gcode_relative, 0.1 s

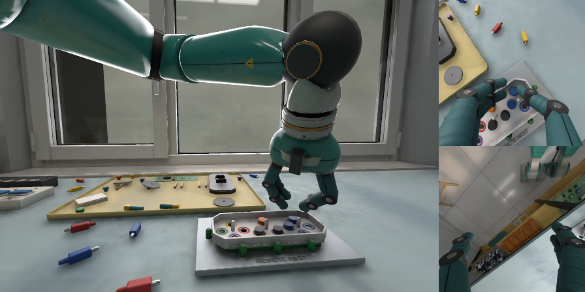R 347 -270 237, 0 0 -100, 0 100 0, 126, tips 0 -75 146, 12 74 147, -12 74 147. L 486 110 58, 47 15 -87, 2 -99 -15, 17, tips 0 18 146, 12 -17 147, -12 -17 147. Base. Head 34 6. Camera 164 52 184, 82 56 -10, 56 -83 0

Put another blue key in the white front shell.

T2 G91 G1 X-0.3 Y9.4 Z4.0 A0.0 B0.0 C-0.5 S20.0
T2 M100 (thumb) 0.0 2.0 -0.1
T2 M100 (index) 0.0 -1.7 -0.1
T2 M100 (middle) 0.0 -2.4 0.0
